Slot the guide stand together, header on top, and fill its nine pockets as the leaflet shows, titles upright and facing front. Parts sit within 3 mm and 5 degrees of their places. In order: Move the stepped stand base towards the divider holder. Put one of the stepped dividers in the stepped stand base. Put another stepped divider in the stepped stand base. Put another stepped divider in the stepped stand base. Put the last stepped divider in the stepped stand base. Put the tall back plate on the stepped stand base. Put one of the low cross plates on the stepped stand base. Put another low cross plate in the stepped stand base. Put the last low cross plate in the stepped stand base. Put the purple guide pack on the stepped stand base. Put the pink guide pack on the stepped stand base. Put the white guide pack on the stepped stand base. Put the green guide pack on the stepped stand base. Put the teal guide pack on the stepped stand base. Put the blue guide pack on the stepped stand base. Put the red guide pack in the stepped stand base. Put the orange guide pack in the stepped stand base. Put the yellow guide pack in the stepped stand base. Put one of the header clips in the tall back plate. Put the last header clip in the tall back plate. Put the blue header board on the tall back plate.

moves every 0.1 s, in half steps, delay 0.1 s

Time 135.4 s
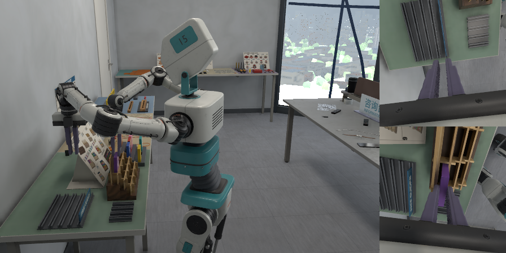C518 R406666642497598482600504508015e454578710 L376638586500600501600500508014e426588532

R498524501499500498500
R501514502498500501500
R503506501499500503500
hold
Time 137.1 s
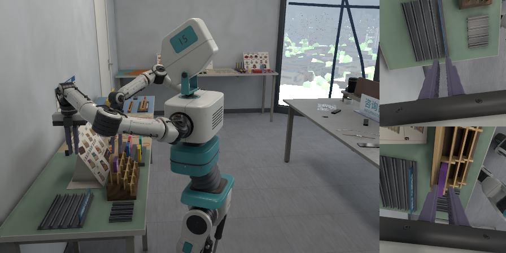C518 R407659643497598481600505508019e455576711 L376638586500600501600500508014e426588532

R503416551502500499503
R499440576503500498500
R498462593503500498504
R498484603504500499500e531494556
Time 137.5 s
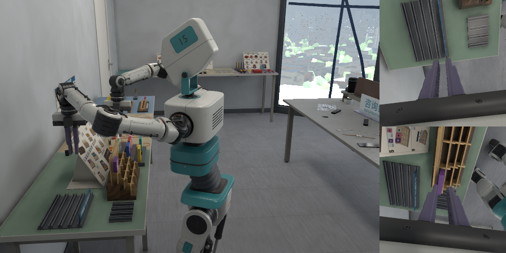C518 R407643656497598483600504508022e461570718 L376638586500600501600500508014e426588532

R497500606506500498500e529498553
R496508604506500498500
R496516604
R496522604504500499500
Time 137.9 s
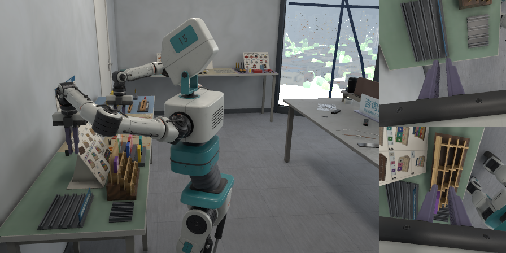C518 R406642679497599486600504508023e467570731 L376638586500600501600500508014e426588532

R496522604506500498503
R495522603506500498500e522514536
R495524603506500498505
R495524603504500499500
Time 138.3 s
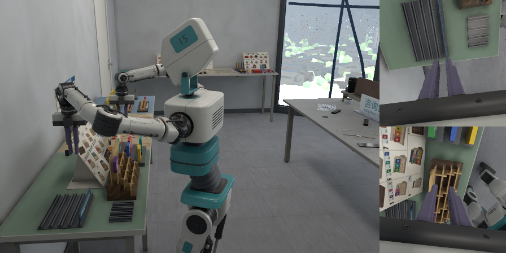C518 R405647702498599489600503509023e472574742 L376639586500600501600500508014e426588532

R496524604504500499506
R496522604506500498500
R495522603507502500500e515516521
R495522603e512516518
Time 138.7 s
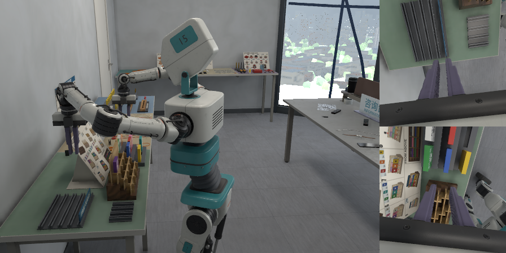C518 R404653725499600492600501509029e476580749 L376638586500600501600500508014e426588532

R496524604504500499500
R496526604506500498503
R494528601
R496532600506500501500
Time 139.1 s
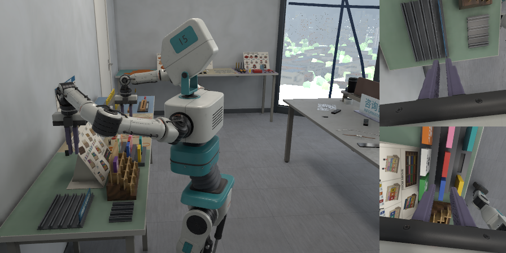C518 R402658748500600495600501508032e478585753 L376638586500600501600500508014e426588532

R497538599506500501500
R496546593506500501500
R496554583504500499500
R496556558504500499500
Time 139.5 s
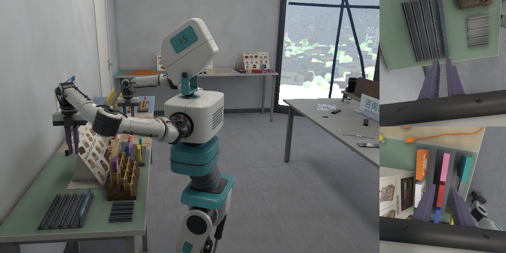C518 R402667769500600498600500508032e476593754 L376638586499600501600500508014e426588532

R497550534
R497536514
R498522504
R497512499
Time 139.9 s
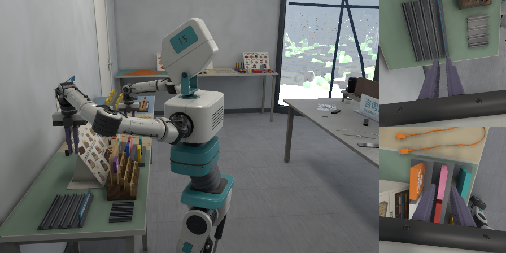C518 R401677776500600499600500508032e472600754 L376638586500600501600500508014e426588532

hold
hold
hold
R500512500
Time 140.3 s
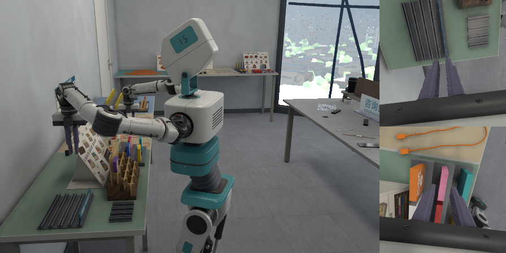C518 R401678776500600500600500508032e472601754 L376638586500600501600500508014e426588532

R500526500502500499500
R500534500e495508496
R499532498
R500522500
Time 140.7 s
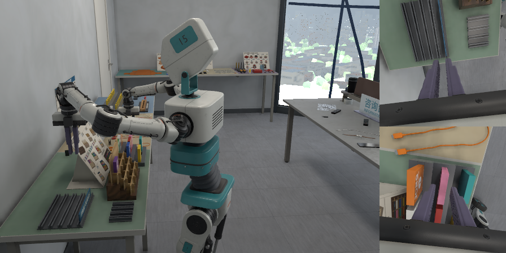C518 R401684776500600500600499508032e471602753 L376638586500600501600500508014e426588532

R500514500
hold
hold
R500500500500500500468
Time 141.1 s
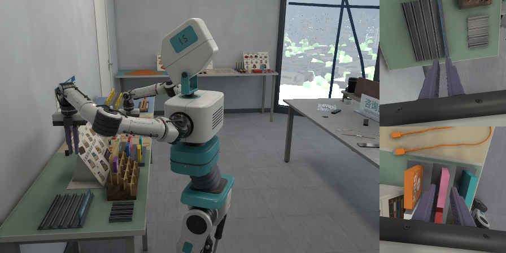C518 R401686776500600500600500508032e471604753 L376638586500600501600500508014e426588532

hold
hold
hold
hold
hold
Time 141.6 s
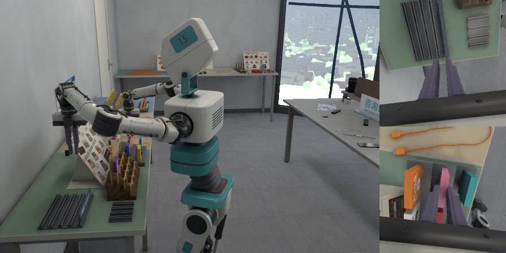C518 R401686776500600500600500508015e471604753 L376638586500600501600500508014e426588532

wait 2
R502480499
R502454499
R500424500
R500406500
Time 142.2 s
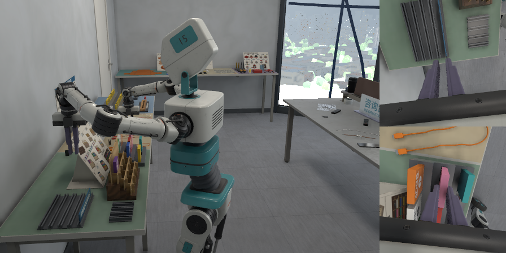C518 R401680775500600500600500508015e472601754 L376638586500600501600500508014e426588532

R499396496
R500396490
R501398480
R500400468
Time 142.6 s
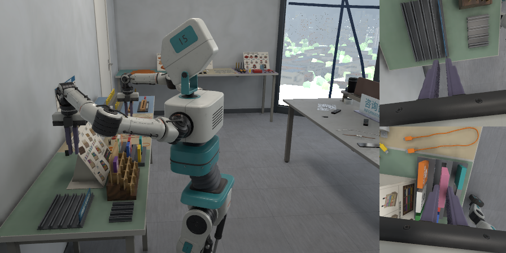C518 R401657774500600500600500508015e473592752 L376638586500600501600500508014e426588532

R501406456500500500500
R500414444e510448479
R501424431
R502432421500500500500 L500500500
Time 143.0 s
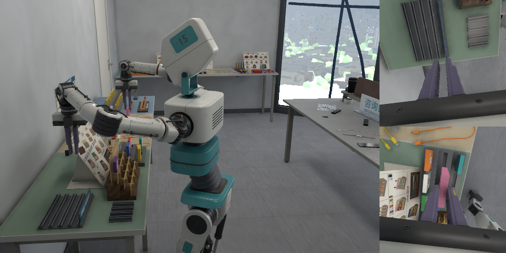C518 R401637763500600501600500508015e474581748 L376638586500600501600500508014e426588532

R503446413498500501500
R503456406498500501500
R503466401498500501500
R500474398
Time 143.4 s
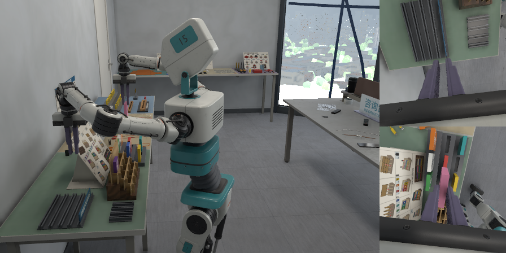C518 R402625743499600501600501508015e477573745 L376638586500600501600500508014e426588532

R502480397498500501500
R502482397e497472471
R502484397e495472465
R502484397
